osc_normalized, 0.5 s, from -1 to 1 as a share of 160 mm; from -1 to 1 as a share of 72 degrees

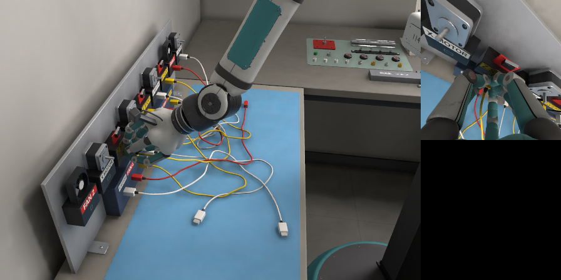R 808 -18 149, 75 -28 -59, -50 -83 -24, 4, tips 0 -8 143, 5 -1 141, 4 8 143, -4 13 145, -8 -11 143. Camera 722 708 688, -10 -80 -59, -99 14 -1

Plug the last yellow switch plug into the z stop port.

[-0.011, 0.003, 0.001, -0.014, -0.046, 0.000, 1.00, 0.000, -0.155, 0.114, 0.190, -0.066, 0.183, 0.126, 0.167, 0.191, -0.124, 0.167, 0.192, -0.194, -0.082, 0.188]
